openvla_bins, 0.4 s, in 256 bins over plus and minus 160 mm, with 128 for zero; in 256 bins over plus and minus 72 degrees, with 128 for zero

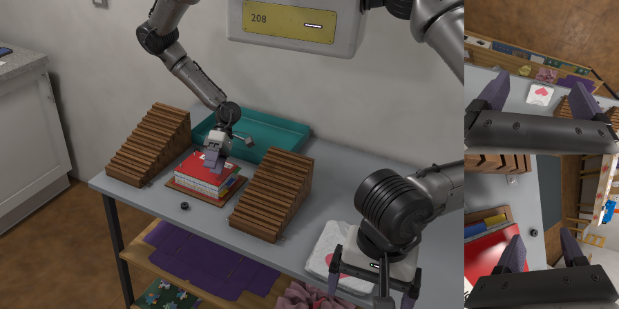R -58 38 1372, -26 94 -23, -25 -29 -92, 56. L 205 207 674, 0 82 57, -92 -23 33, 94. Base. Camera 943, 0 -82 -57

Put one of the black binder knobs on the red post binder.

96 153 119 156 122 118 153 128 128 128 128 128 128 255 128 128 128
